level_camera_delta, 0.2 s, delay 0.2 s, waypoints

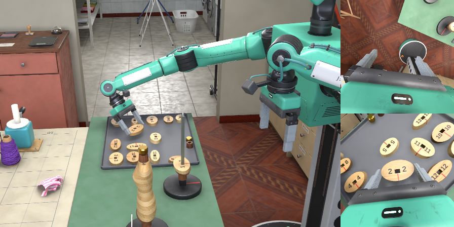R -165 847 1601, 55 77 -33, -52 0 -86, 91. L 255 487 879, 0 100 0, -26 0 97, 110. Base. Camera 1714, 0 44 90, 100 1 0

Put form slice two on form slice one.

R506422438499534500482 L501500501500500500500 B500500500
